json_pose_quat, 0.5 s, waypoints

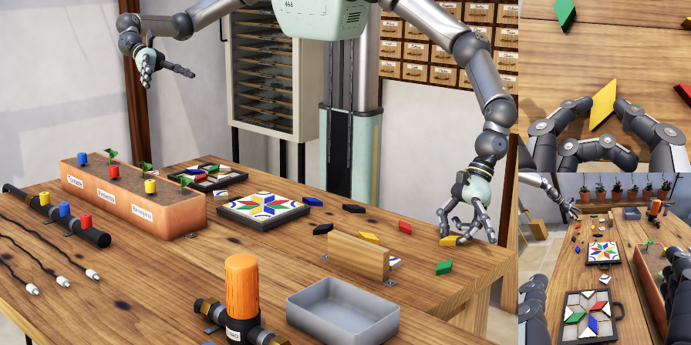R 552 -140 317, 6 95 -32, 100 -4 7, 126, tips 0 -75 145, 23 74 147, 0 74 147, -23 74 147. L 379 717 21, 61 -1 -79, -1 -100 0, 22, tips 0 19 145, 23 -103 128, 0 -21 147, -23 22 98. Base. Camera 1635 1422 646, -64 -70 -32, -73 68 -2
{"right": {"position": [0.552, -0.140, 0.317], "rotation": [0.385, -0.572, -0.576, -0.440], "gripper": 0.126, "thumb": [0.000, -0.075, 0.145], "index": [0.023, 0.074, 0.147], "middle": [0.000, 0.074, 0.147], "ring": [-0.023, 0.074, 0.147]}, "left": {"position": [0.379, 0.717, 0.021], "rotation": [0.002, 0.947, -0.006, 0.320], "gripper": 0.022, "thumb": [0.000, 0.019, 0.145], "index": [0.023, -0.103, 0.128], "middle": [0.000, -0.021, 0.147], "ring": [-0.023, 0.022, 0.098]}, "base": [0.000, 0.000, 0.000]}

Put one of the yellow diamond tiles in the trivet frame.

{"right": {"position": [0.552, -0.141, 0.317], "rotation": [0.385, -0.571, -0.576, -0.440]}, "left": {"position": [0.390, 0.663, 0.058], "rotation": [0.002, 0.948, -0.009, 0.319], "gripper": 0.007, "thumb": [0.000, 0.011, 0.142], "index": [0.023, -0.103, 0.129], "middle": [0.000, -0.008, 0.143]}, "base": [0.000, 0.001, 0.000]}
